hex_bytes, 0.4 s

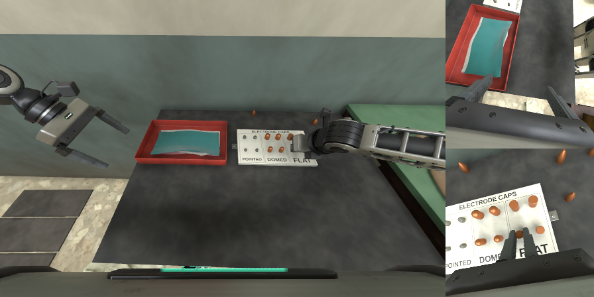R 266 420 330, 1 86 52, 100 0 -2, 15. L -296 314 254, 57 82 -3, -6 0 -100, 109. Base. Head 0 52. Camera 459, 0 79 61, 100 0 0

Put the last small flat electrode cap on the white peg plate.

7CC7FD858800800800FFF80080080080080080002A800800800800800
